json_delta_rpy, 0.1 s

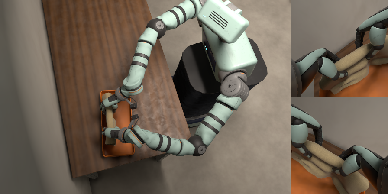R 694 181 88, 15 32 -94, 98 -15 11, 15, tips 12 23 105, 18 50 105, 3 51 105. L 704 261 88, 5 -35 -93, -98 14 -11, 16, tips 13 -21 105, 18 -49 105, 3 -49 106. Base. Camera 713 525 1234, -17 -31 -93, -97 24 9

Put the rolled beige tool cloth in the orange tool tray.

{"right": {"position": {"x": -3.3, "y": 1.1, "z": -9.5}, "grip": 0.14}, "left": {"position": {"x": -3.0, "y": 0.9, "z": -9.5}, "grip": 0.14}}
